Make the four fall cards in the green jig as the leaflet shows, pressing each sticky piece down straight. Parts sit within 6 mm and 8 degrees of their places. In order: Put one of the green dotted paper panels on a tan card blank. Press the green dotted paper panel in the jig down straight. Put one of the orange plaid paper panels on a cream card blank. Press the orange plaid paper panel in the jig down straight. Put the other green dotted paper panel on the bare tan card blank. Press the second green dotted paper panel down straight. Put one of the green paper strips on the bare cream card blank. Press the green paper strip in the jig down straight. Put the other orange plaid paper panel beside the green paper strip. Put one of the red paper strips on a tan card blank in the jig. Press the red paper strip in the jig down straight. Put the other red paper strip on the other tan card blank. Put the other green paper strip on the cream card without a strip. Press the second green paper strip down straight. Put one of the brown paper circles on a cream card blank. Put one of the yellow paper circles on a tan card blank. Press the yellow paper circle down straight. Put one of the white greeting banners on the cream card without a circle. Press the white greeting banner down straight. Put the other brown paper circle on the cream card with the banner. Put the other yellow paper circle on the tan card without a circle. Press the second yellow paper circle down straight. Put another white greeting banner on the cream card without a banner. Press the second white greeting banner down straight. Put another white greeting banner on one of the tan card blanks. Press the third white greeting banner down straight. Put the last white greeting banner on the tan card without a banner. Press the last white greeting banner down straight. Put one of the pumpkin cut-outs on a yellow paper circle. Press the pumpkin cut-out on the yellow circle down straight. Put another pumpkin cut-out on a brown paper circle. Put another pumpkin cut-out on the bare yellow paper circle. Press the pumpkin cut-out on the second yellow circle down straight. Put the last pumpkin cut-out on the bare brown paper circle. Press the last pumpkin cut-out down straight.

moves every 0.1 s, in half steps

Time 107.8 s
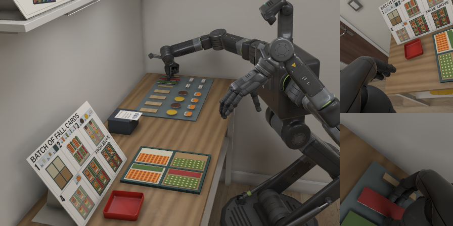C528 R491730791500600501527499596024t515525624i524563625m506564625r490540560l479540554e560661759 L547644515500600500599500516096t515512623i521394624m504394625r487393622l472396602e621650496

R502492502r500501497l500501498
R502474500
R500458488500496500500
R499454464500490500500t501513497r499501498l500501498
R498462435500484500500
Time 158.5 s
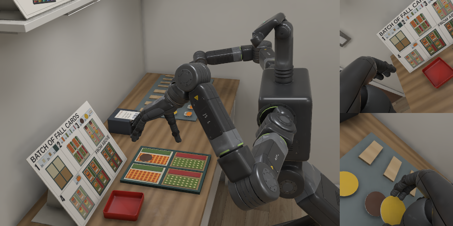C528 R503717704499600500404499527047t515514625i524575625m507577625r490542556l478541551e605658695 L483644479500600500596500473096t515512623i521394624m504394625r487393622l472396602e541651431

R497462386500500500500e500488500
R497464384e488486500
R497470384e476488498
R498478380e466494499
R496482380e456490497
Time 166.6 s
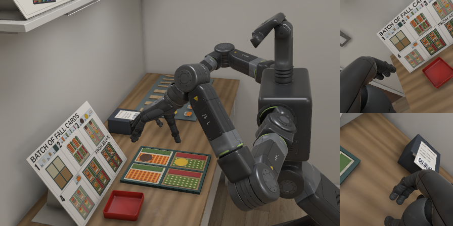C528 R485716628505600499404505526028t515526624i524568625m506568625r490540566l479539560e557656680 L483644479500600500596500473096t515512623i521394624m504394625r487393622l472396602e541651431

R485492623e565498538
R491494624500500502500e567500536
R502496624e568502533
R508498623502500502500e565504528
R512498623e563504524
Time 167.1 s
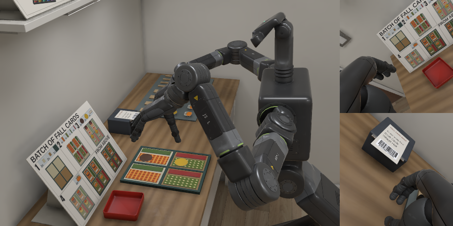C528 R483715655504600499404504526028t515525624i524568625m506568625r490540566l479539560e574656689 L483644479500600500596500473096t515512623i521394624m504394625r487393622l472396602e541650430

R516500622502500502500e563502522
R518498622e556502517
R520498622500502502500e552502514
R524498621500502502500e549504511
R531500618502500502500e547506509
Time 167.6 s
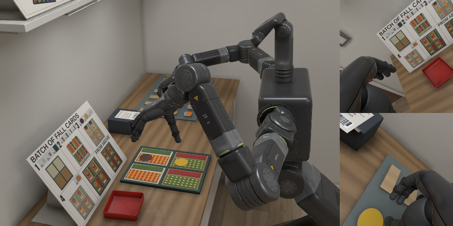C528 R488715686503600499404503527028t515525624i524568625m506568625r490540566l479539560e587657693 L483644479500600500596500473096t515512623i521394624m504394625r487393622l472396602e541651430

R535496617e545504507
R541498615500500502500e540502506
R546502612500500502500
R552500611
R559498608502500502500
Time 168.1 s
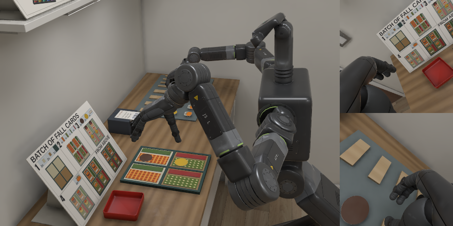C528 R499715717501600499404501526028t515525624i524568625m506568625r490540566l479539560e597658695 L483644479500600500596500473096t515512623i521394624m504394625r487393622l472396602e541651431

R565500605
R570500600
R572500596
R579500595
R579502591502500502500
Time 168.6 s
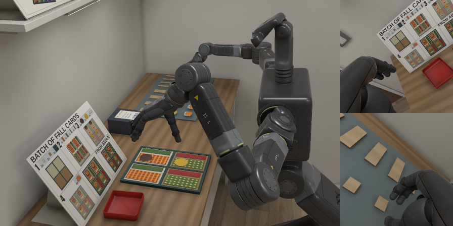C528 R517716741500600500404500527028t515525624i524568625m506568625r490540566l479539560e604660695 L483644480500600500596500473096t515512623i521394624m504394625r487393622l472396602e541651431

R581500591
R582500589
R568500575e488498498
R552500556
R528498530
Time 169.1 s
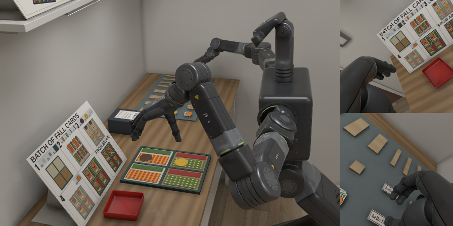C528 R534716760499600500404499527028t515525624i524568625m506568625r490540566l479539560e604660695 L483643480500600500596500473096t515512623i521394624m504394625r487393622l472396602e541650430

R512498512
hold
hold
R498498498
R503508496
R507526491500502500500
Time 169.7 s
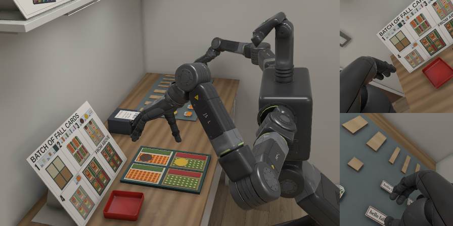C528 R534716761499600500404499527028t515525624i524568625m506568625r490540566l479539560e603661695 L483643480500600500596500473096t515512623i521394624m504394625r487393622l472396602e541650430

R512544488
R512554486500502500500
R510554489500502500500
R503542492
R500526498
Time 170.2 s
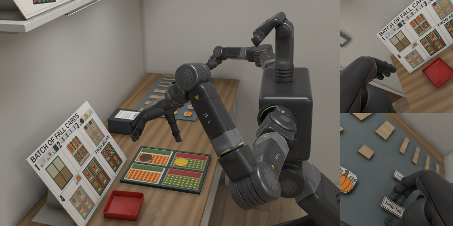C528 R537728758499600500404499528028t515525624i524568625m506568625r490540566l479539560e607663695 L483643480500600500596500473096t515512623i521394624m504394625r487393622l472396602e541650430

hold
R500502500
hold
Rt500505500i500495500m500495500
hold
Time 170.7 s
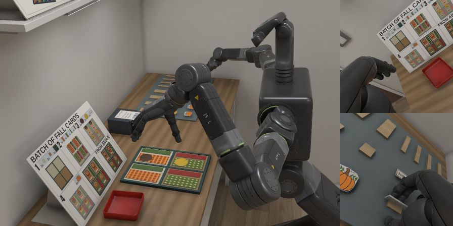C528 R537730758499600500404499528028t515526624i524568625m506568625r490540566l479539560e606664695 L483643479500600500596500473096t515512623i521394624m504394625r487393622l472396602e541650430

Ri500499500m500500499
Rt500506500i500501500
Rt500507500m500501500
hold
Rt500508499m500501500
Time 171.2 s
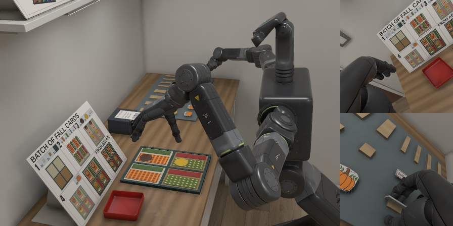C528 R537730758499600500404499528026t515527625i524569626m506569625r490540566l479539560e606664695 L483644479500600500596500473096t515512623i521394624m504394625r487393622l472396602e541650430

Rt500509499
Rt500510499
hold
Rt500511498
Rt500511498
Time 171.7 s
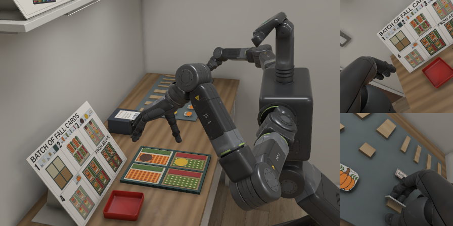C528 R537730758499600500404499528023t515532626i524569626m506570625r490540566l479539560e606664695 L483644479500600500596500473096t515512623i521394624m504394625r487393622l472396602e541650430

hold
hold
Rt500507499
Rt500507499
Rt500504498i500497499
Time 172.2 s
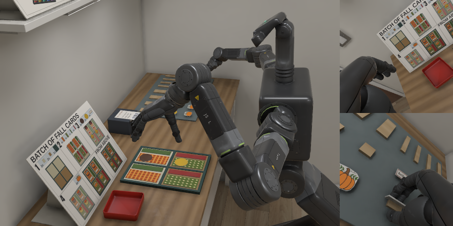C528 R537730758499600500404499528018t515537626i524569626m506570625r490540566l479539560e606664695 L483643479500600500596500473096t515512623i521394624m504394625r487393622l472396602e541650430

Rt500508497i499495499m500497500r500500498l500500499
Rt501511496i499493499m500495499r500500497l501500497
Rt501511496i499493498
Rr500500497
Rt501509497i499494498m500497499r500500497l500500497
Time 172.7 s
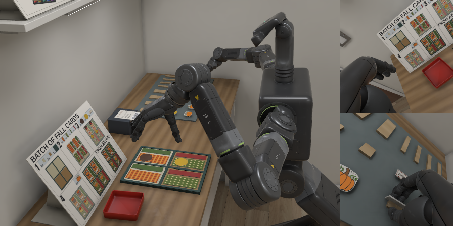C528 R536730758499600500404499528010t515542623i524566625m506567625r490540563l479539557e606664695 L483643479500600500596500473096t515512623i521394624m504394625r487393622l472396602e541650430

hold
Rr500500497
Rr499500497l500501498
Rt501508497l501501498
Rr500501497l500501498
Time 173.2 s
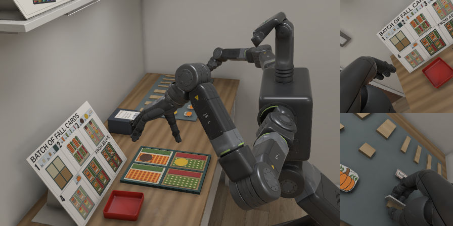C528 R536730758499600500404499528009t515542623i523566625m507567625r490540559l479540553e606664695 L483643479500600500596500473096t515512623i521394624m504394625r487393622l472396602e541650430

Rr500501498
Rl500501499
Rr500501499l500501499
Rl500501499
Rr500501499l500501499
Rr499501499
Rr499501499
hold
Rr500501500
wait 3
R500500498t500506498i500495499
R500498498t500502500i500498500m500499500
Rt500499500i500501500m500501500
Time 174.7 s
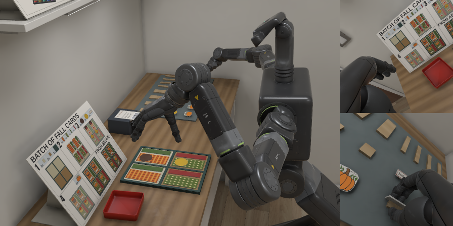C528 R536730758499600500404499528011t515542624i524567625m507567625r490543556l478542551e606664695 L483643480500600500596500473096t515512623i521394624m504394625r487393622l472396602e541650430

Rt500499500i500501500m500502500
Rt500498500i500502500m500502500
Rt500497500i500502500m500503500
Rt500491500i500506500m500505500r500499501l500499501
Rt500483500i500508500r500500503
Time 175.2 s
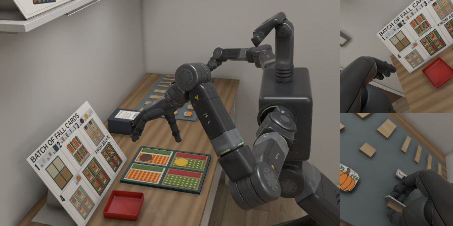C528 R537730758499600500404499528020t515537624i524571625m507572625r490543557l478541551e606664695 L483643480500600500596500473096t515512623i521394624m504394625r487393622l472396602e541650430

Rt501481500i500508500m500501500r500498506l501498505
Rt501483500i500506500m500498500r500499504l501499504
Rt500492500i500498500m500498500r500498507l501499507
R498498498t500501501i500495500m500497500
Rt499505501i500495500
